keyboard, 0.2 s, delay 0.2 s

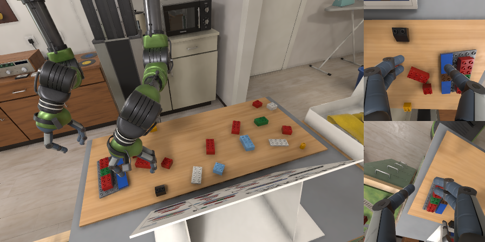R -418 426 419, 0 100 0, 71 0 71, 37, tips 0 -28 146, 12 26 146, -12 27 147. L -184 470 331, 2 100 2, -98 2 -18, 80, tips 0 49 145, 12 -47 146, -12 -49 147. Camera 547, -6 64 76, 100 9 0

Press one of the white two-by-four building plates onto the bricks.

L> d47 f5 w3 e5 j1 x38 thumb 0 -7 -5 index 0 7 -4 middle 0 9 -8
